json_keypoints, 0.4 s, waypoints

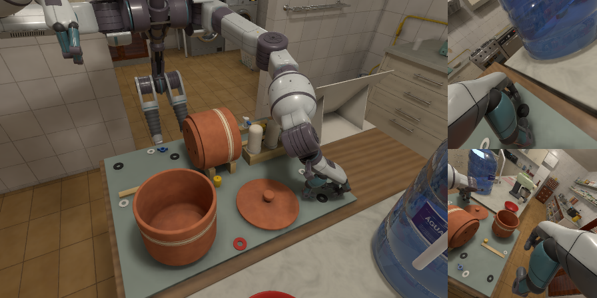R 535 -335 400, 1 -1 -100, 100 0 1, 29, tips 24 24 133, 25 92 135, 9 54 93. L 992 254 21, 0 0 -100, -38 -92 0, 28, tips 24 -24 133, 25 -92 135, 9 -54 93. Base. Camera 1314 -276 656, -68 35 -64, 44 90 2
{"right": {"points": [534.7, -333.9, 519.9, 511.1, -334.5, 399.7, 559.8, -334.6, 400.0], "thumb": [23.8, 24.1, 133.0], "index": [24.5, 92.0, 135.2], "middle": [8.5, 54.3, 92.8]}, "left": {"points": [992.7, 253.9, 140.8, 983.1, 231.7, 20.8, 1001.7, 276.3, 20.9], "thumb": [24.0, -24.4, 133.3], "index": [24.7, -92.1, 135.2], "middle": [8.5, -54.3, 92.6]}, "base": [0.0, 0.0, 0.000]}

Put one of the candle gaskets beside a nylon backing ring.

{"right": {"points": [534.7, -333.9, 519.9, 511.1, -334.5, 399.7, 559.7, -334.6, 400.0], "thumb": [23.9, 24.4, 133.0], "index": [24.6, 91.9, 134.5], "middle": [8.5, 54.4, 92.6]}, "left": {"points": [992.7, 254.1, 131.1, 983.1, 231.6, 11.1, 1001.9, 276.8, 11.1], "thumb": [24.0, -23.8, 133.7], "index": [24.8, -91.5, 134.9], "middle": [8.5, -54.3, 92.7]}}
